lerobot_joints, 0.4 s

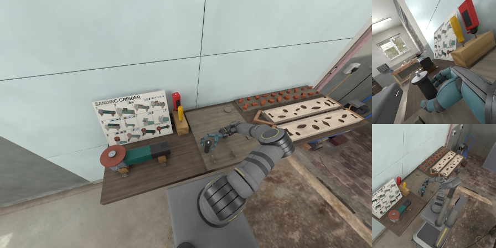R joints 73 70 43 90 12 91 -54, 329 -76 58, -70 66 -25, 69 73 0, 44, tips 13 11 104, 18 67 105, 4 67 105. Torso joints 587. Base. Camera 14 137 676, 63 -17 -76, -27 -96 0
{"j1.pos": 72.7, "j2.pos": 69.8, "j3.pos": 42.6, "j4.pos": 89.7, "j5.pos": 11.8, "j6.pos": 90.8, "j7.pos": -53.6, "grip.pos": 54, "thumb_x.pos": 12.5, "thumb_y.pos": 11.1, "thumb_z.pos": 104.3, "index_x.pos": 18.2, "index_y.pos": 67.4, "index_z.pos": 105.2, "middle_x.pos": 3.7, "middle_y.pos": 67.4, "middle_z.pos": 105.3, "t1.pos": 586.9, "forward.pos": 0.0, "left.pos": 0.0, "turn_left.pos": 0.0}

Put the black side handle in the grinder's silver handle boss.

{"j1.pos": 72.7, "j2.pos": 69.8, "j3.pos": 42.6, "j4.pos": 89.7, "j5.pos": 11.8, "j6.pos": 90.7, "j7.pos": -53.6, "grip.pos": 37, "thumb_x.pos": 12.6, "thumb_y.pos": 18.3, "thumb_z.pos": 104.3, "index_x.pos": 17.4, "index_y.pos": 59.4, "index_z.pos": 105.2, "middle_x.pos": 3.7, "middle_y.pos": 59.2, "middle_z.pos": 105.3, "t1.pos": 586.9, "forward.pos": 0.2, "left.pos": 0.2, "turn_left.pos": 0.0}
